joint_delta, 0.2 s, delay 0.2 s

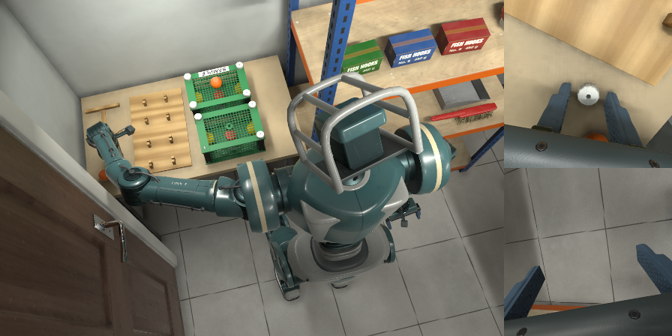R joints 23 34 -124 57 -131 32 -109, 56 -375 435, -29 -25 -92, -7 97 -24, 110. L joints 78 71 -105 52 104 -67 79, 420 635 821, 1 0 -100, -98 -18 0, 40. Torso joints 394. Base. Camera -309 253 2205, 39 -4 -92, -22 -97 -5

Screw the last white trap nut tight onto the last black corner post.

L490495501493505507497483 B500500500
